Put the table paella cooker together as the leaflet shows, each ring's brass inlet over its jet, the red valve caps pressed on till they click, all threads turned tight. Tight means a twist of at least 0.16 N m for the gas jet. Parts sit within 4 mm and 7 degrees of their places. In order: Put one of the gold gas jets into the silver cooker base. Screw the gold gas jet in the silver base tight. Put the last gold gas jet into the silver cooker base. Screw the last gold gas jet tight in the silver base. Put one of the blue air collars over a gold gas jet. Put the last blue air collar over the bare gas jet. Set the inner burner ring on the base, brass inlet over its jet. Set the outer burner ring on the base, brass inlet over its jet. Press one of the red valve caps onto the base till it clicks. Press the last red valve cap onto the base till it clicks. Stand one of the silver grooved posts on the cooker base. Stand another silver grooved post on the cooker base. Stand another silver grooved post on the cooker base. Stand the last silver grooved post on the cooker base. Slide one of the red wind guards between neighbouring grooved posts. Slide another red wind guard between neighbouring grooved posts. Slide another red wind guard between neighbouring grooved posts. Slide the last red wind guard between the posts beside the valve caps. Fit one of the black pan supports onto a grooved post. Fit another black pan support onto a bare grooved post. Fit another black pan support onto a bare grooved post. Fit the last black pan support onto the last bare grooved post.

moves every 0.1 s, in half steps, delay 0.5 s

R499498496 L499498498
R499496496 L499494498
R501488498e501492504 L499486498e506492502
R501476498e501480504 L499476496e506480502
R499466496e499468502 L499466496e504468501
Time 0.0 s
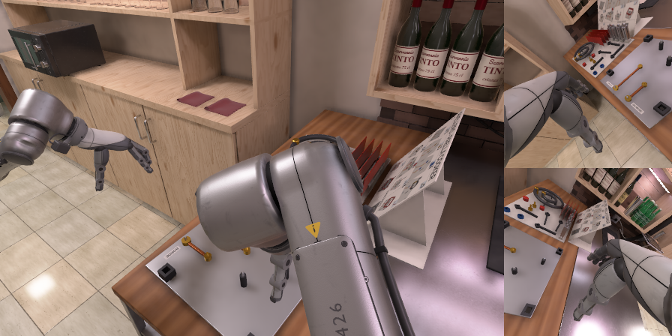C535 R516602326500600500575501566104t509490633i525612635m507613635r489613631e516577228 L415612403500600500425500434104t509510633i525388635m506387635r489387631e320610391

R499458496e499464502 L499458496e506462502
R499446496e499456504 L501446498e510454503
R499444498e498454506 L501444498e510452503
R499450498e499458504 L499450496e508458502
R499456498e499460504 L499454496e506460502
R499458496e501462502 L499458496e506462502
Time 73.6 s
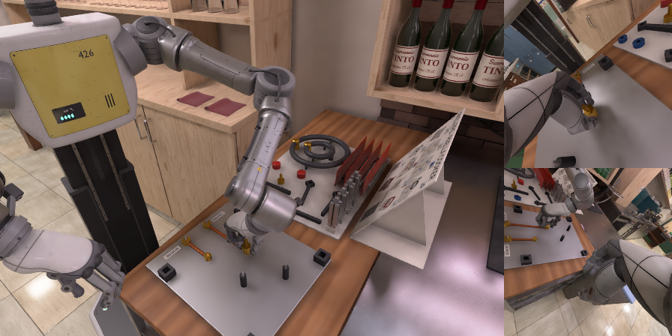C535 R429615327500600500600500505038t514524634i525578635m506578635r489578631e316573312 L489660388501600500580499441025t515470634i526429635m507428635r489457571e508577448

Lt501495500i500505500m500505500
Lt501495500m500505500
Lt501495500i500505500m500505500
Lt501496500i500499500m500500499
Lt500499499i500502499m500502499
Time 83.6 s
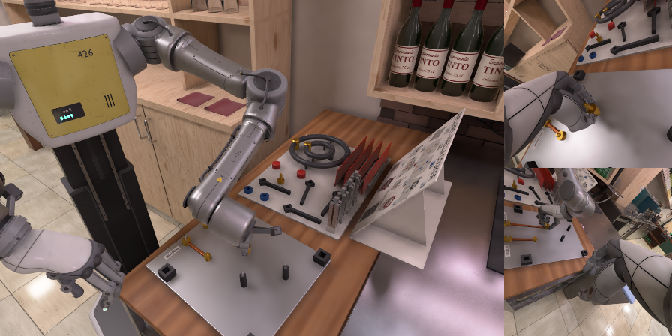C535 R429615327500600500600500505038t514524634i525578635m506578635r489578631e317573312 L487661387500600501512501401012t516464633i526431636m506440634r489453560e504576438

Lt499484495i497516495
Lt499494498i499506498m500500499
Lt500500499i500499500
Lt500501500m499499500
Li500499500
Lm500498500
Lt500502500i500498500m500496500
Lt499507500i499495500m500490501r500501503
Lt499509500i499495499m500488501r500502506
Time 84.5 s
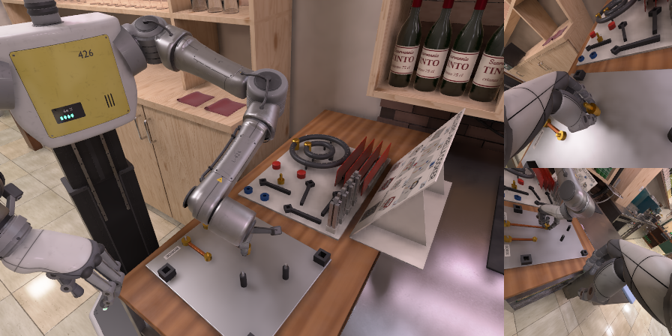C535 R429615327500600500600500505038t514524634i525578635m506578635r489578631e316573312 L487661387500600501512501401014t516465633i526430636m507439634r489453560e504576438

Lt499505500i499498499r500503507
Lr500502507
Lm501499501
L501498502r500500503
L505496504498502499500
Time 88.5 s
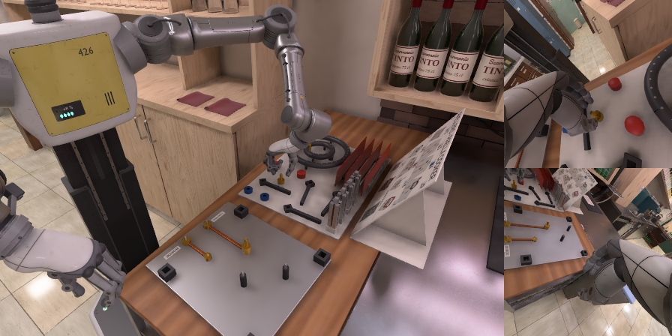C535 R429615327500600500600500505038t514524634i525578635m506578635r489578631e317573313 L516656465500600499591500459033t515474634i525425635m507425636r489457571e514552515

L496498499
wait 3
L498512501502500501500
L498526499
L498534499
L500530500
L498522501
L498514501
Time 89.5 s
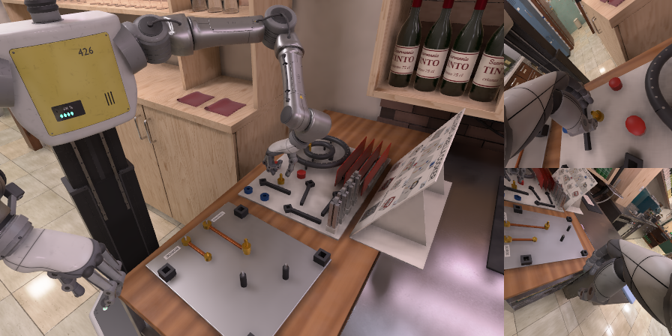C535 R429615327500600500600500505038t514524634i525578635m506578635r489578631e316573313 L515656464500600499591499459033t515474634i525425635m507425636r489457571e514552515

L498506501
L498502501
hold
hold
Li500501500m500502500
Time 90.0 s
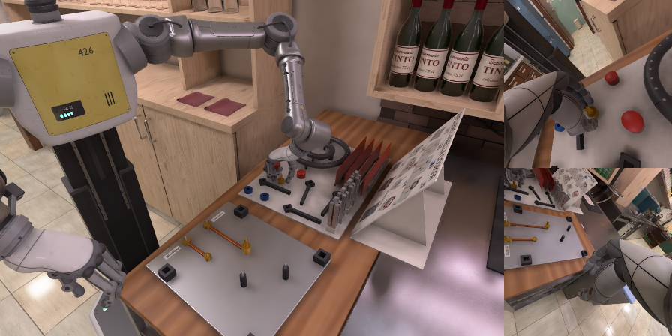C535 R429615327500600500600500505038t514524634i525578635m506578635r489578631e316573313 L515663464500600500591500459033t515474634i525425635m507425636r489457571e515557512

Lt500497501i500505500m500506500
hold
Lt501496500i500505500m500506499
Lt501495500i500505500m500506500
Lt501495500i500505500m500505500
Lt500499500i500505500m500499500
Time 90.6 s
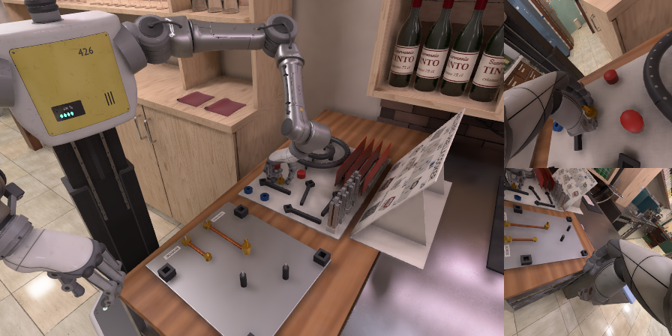C535 R429615327500600500600500505038t514524634i525578635m506578635r489578631e316573313 L515664464500600500591500459032t515473634i525425635m507426636r489457571e515558512

Lt500501500i500505500m500499499
Lt501494498i500502499m500504498
Lt501489497i499503498m500507498r500500497
Lt501492498i499501499m500505499
Lt501492498i499502499r500500497
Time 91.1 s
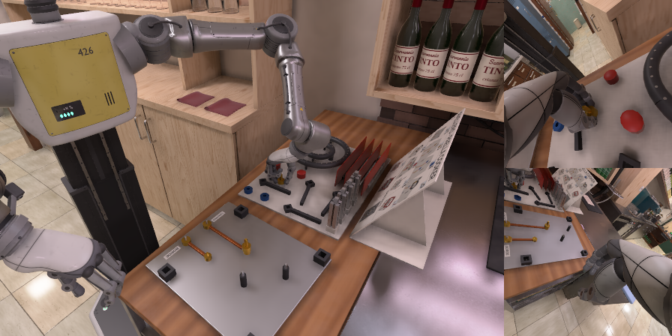C535 R429615327500600500600500505038t514524634i525578635m506578635r489578631e316573313 L515664464500600500591500459020t515469635i525433636m507434636r489457571e515558512

Lt501492498i500503499r500500497
Lt501491498i500504499m499505498r500500497
Lt501491498r500500497
L498496501t501491498r500499497
L495476496500496500500
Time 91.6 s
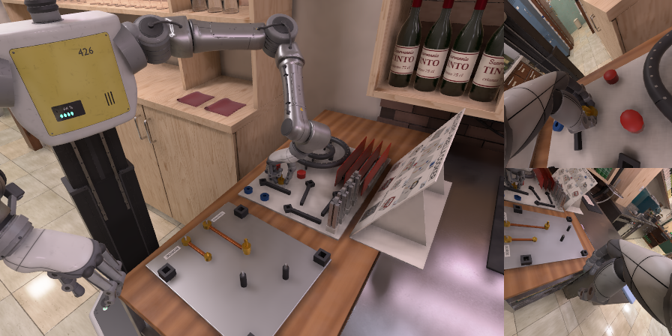C535 R429615327500600500600500505038t514524634i525578635m506578635r489578631e316573313 L515664464500600500591500459018t515468634i525434635m507434635r490457568e515558512

L489456487500490500500
L470454458500472500500t501492498r500499498
L450466428500454500500t501491498m500506498e505492483
L437478407500440500500t501490498i499504499e507500477
L431484397500434500500t501489497i499505498r499499499e506504479
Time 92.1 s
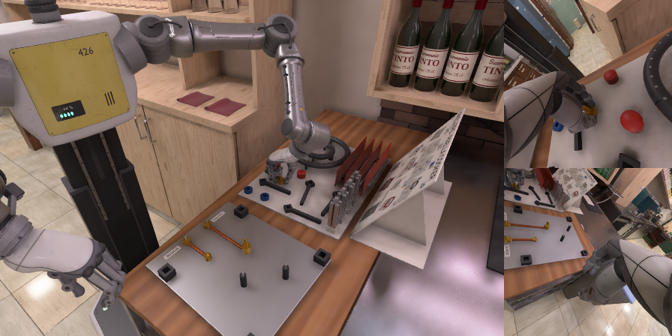C535 R429615327500600500600500505038t514524634i525578635m506578635r489578631e316573313 L515664464500600500591500459018t516468634i526434635m507434635r489456564e515558512

L428492396499432502500t501488497m500507497e505510481
L430490395498430501500t501488497r500499499
L428494394498430499500t501488497
L428494394498430499500t501488497
L431496399496434499500t501488497
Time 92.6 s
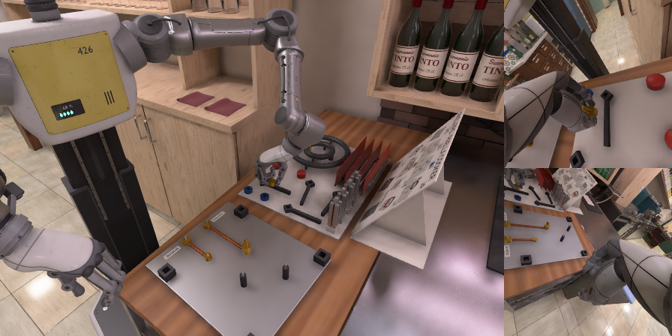C535 R429615327500600500600500505038t514524634i525578635m506578635r489578631e316573313 L505655449501600501600500493017t516468634i526434635m507434635r489455561e515553511

L434498402496436499500t501488497
L432496404496436501500t501488497e497562472
L428496403496436501500t501488497e487604480
L428496403494436498500t501488497
L432496402494434498500t501488497
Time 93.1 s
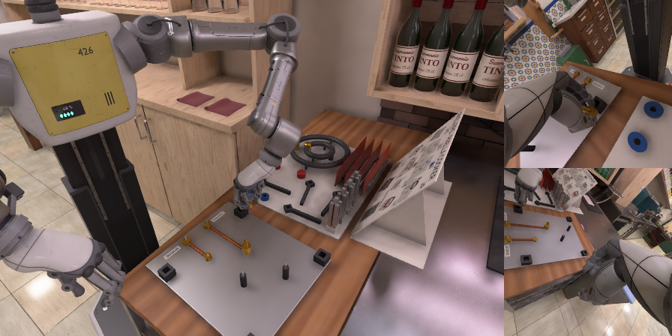C535 R429615327500600500600500505038t514524634i525578635m506578635r489578631e316573313 L488654422500600503586498551017t516467634i526435635m507434635r489454560e517556505

L442496413494442498500t501488497
L453500431496454499500t501488497
L468504453496468499500t501488497
L480510474497480497500t501488497
L489510488497490497500t501489497
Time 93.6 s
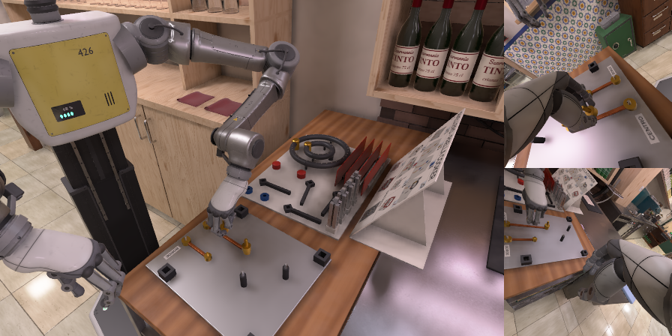C535 R429615327500600500600500505038t514524634i525578635m506578635r489578631e316573313 L472654397500600502546498589017t516467634i526435635m507434635r489453560e515574497

L494508498t501489497
L498504501t501488497
Lt501488497
L499500502t501488497
Lt500489497
